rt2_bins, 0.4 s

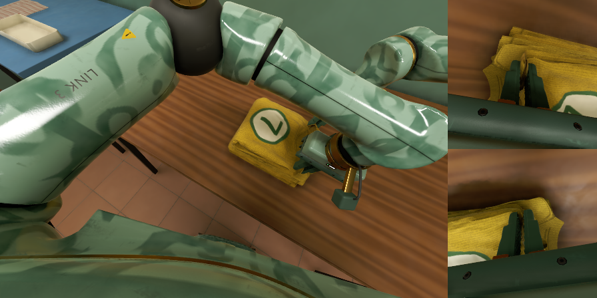R 546 -172 54, 1 22 -98, -26 -94 -21, 7. L 393 -135 55, 16 17 -97, 25 95 21, 8. Base. Head 14 60. Camera 190 16 424, 48 12 -87, 24 -97 0

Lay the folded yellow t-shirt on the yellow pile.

0 127 126 128 125 129 128 214 128 126 128 125 130 128 210 128 128 128 128 128
